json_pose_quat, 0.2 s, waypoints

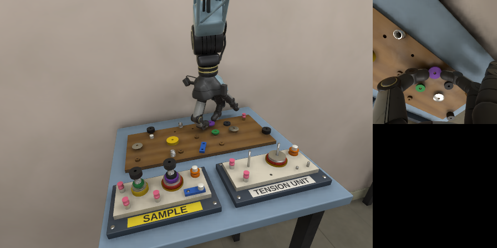R 705 -277 23, 1 -3 -100, 5 -100 3, 23, tips 0 -24 158, 30 123 158, 0 22 161, -30 125 157. Base. Camera 307 201 382, 64 -59 -50, -71 -70 -8
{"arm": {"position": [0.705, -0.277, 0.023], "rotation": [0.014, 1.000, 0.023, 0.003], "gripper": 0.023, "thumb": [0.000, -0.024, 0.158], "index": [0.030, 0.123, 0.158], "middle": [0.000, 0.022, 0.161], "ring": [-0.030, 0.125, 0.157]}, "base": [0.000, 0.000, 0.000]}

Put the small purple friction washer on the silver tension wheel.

{"arm": {"position": [0.706, -0.277, 0.022], "rotation": [0.013, 1.000, 0.023, 0.002], "gripper": 0.022, "thumb": [0.000, -0.026, 0.158], "index": [0.030, 0.121, 0.160], "middle": [0.000, 0.020, 0.159], "ring": [-0.030, 0.120, 0.161]}}
